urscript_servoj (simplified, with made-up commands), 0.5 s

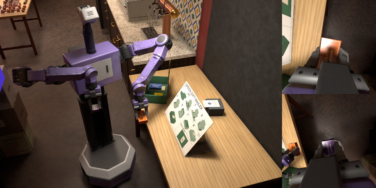R joints 139 47 65 137 -44 -96 129, 361 -140 324, 26 -9 -96, -32 -95 0, 38. L joints 124 40 41 129 -88 -55 84, 423 138 145, 26 -9 -96, -32 -95 0, 57. Torso joints 808. Base. Camera 1432 -475 1279, -67 41 -62, 54 84 -3
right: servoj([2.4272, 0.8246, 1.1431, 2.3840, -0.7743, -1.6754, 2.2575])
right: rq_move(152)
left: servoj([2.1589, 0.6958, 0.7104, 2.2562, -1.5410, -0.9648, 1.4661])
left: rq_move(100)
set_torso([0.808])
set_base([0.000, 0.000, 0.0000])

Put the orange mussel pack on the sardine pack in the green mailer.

right: servoj([2.4204, 0.8225, 1.1408, 2.3752, -0.7779, -1.6746, 2.2510])
right: rq_move(175)
left: servoj([2.1544, 0.6931, 0.7122, 2.2461, -1.5336, -0.9625, 1.4557])
left: rq_move(125)
set_base([-0.047, 0.000, -0.0132])
